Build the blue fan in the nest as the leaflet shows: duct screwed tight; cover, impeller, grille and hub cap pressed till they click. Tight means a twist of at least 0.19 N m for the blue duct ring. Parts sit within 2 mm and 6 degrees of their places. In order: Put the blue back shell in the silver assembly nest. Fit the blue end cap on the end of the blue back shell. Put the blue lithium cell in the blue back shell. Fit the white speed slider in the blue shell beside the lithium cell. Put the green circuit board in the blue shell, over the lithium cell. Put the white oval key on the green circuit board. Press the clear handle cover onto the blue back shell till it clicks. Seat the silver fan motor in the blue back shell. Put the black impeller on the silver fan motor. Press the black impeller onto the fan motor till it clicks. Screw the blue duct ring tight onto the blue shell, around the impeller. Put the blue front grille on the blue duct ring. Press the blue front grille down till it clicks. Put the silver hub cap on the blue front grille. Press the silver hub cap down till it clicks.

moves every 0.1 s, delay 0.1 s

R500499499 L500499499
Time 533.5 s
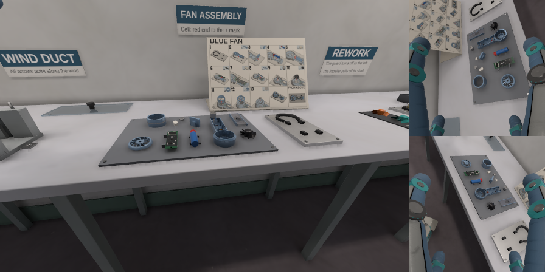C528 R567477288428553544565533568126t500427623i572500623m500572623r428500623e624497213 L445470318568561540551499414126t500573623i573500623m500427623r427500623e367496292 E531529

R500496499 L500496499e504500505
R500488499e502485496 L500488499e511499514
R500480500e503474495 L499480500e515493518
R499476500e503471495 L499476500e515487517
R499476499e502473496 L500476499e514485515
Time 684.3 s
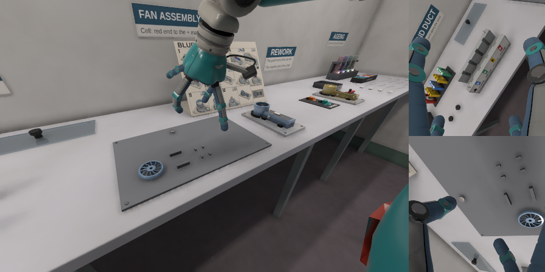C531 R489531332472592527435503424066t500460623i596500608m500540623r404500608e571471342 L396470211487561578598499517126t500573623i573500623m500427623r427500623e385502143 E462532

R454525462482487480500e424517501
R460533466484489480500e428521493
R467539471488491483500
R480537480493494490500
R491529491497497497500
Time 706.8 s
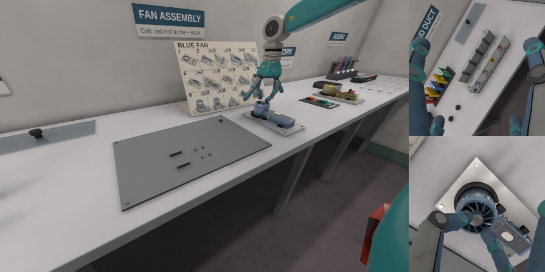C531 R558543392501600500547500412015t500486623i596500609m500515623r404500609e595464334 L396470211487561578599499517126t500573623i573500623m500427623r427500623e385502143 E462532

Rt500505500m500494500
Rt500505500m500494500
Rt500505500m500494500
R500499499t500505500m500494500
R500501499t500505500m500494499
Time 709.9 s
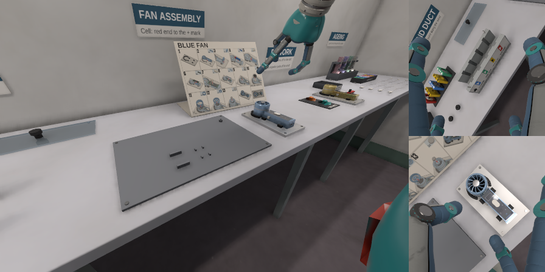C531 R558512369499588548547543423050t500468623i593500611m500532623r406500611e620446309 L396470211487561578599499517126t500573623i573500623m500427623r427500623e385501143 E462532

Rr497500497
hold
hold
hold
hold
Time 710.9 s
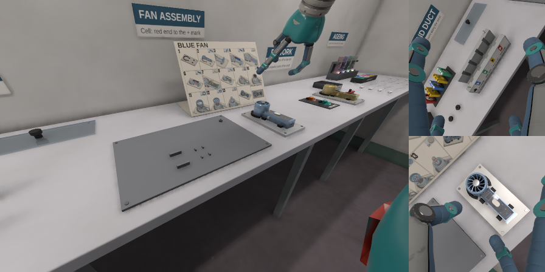C531 R558512369499588548547543423050t500468623i593500611m500532623r406500611e619446309 L396470211487561578599499517126t500573623i573500623m500427623r427500623e385502143 E462532

done
